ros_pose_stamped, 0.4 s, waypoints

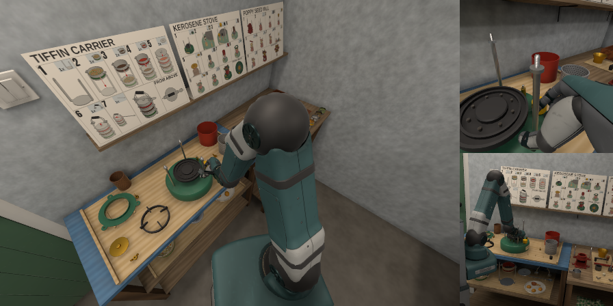R 484 216 128, 19 60 -78, 95 -30 0, 23, tips 15 21 124, 15 73 125, 6 44 74. Base. Camera 18 161 773, 65 -10 -75, -15 -99 0
pose: {position: {x: 0.4842, y: 0.2158, z: 0.1285}, orientation: {x: -0.759, y: -0.559, z: -0.270, w: 0.198}}
gripper: {position: 0.0227}
thumb: {thumb_x: 0.0150, thumb_y: 0.0207, thumb_z: 0.1243}
index: {index_x: 0.0152, index_y: 0.0731, index_z: 0.1255}
middle: {middle_x: 0.0061, middle_y: 0.0437, middle_z: 0.0741}
base: {forward: 0.0000, left: 0.0000, turn_left: 0.000}

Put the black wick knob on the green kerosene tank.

pose: {position: {x: 0.5354, y: 0.0807, z: 0.0946}, orientation: {x: -0.748, y: -0.651, z: -0.128, w: 0.034}}
gripper: {position: 0.0247}
thumb: {thumb_x: 0.0150, thumb_y: 0.0189, thumb_z: 0.1243}
index: {index_x: 0.0151, index_y: 0.0742, index_z: 0.1254}
middle: {middle_x: 0.0060, middle_y: 0.0437, middle_z: 0.0743}
base: {forward: -0.0001, left: 0.0000, turn_left: 0.000}
